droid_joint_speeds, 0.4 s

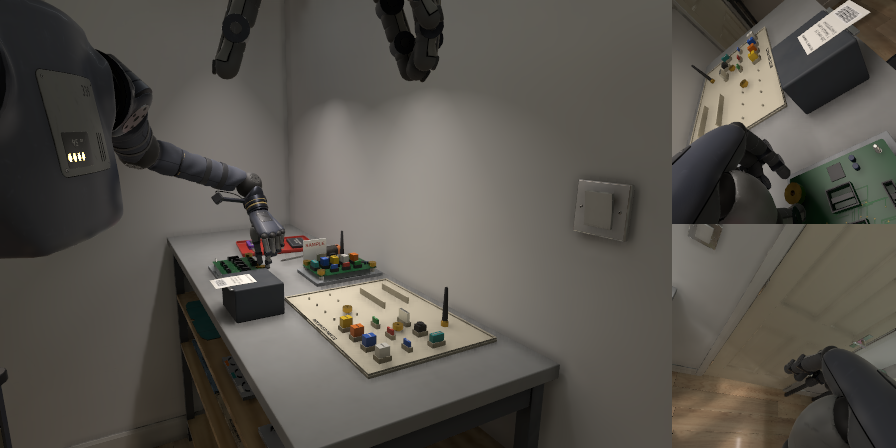R joints 118 73 -77 131 91 -95 58, 400 -270 453, 0 0 -100, 100 0 0, 96, tips 15 -12 123, 21 106 124, 4 106 125, -13 107 122, -28 104 102. L joints -43 66 30 69 118 -75 -103, 270 612 53, 0 0 -100, -53 85 0, 16, tips 15 -25 125, 15 -68 126, 6 -43 73, -10 -40 65, -21 -39 59. Torso joints 819. Base. Camera 390 -574 414, 6 97 -21, 100 -6 0

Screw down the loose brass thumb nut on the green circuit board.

[0.00, 0.00, 0.00, -0.01, 0.00, 0.00, 0.00, 0.00, 0.000, 0.000, 0.000, 0.000, 0.000, 0.000, 0.000, 0.000, 0.000, 0.000, 0.000, 0.000, 0.000, 0.000, 0.000, -0.14, -0.81, 0.64, 0.86, -1.13, 0.79, 2.12, 0.84, 0.000, 0.000, 0.000, 0.000, 0.000, 0.000, 0.000, 0.000, 0.000, 0.000, 0.000, 0.002, 0.000, 0.000, 0.000, -0.001, 0.000, 0.000, 0.000]
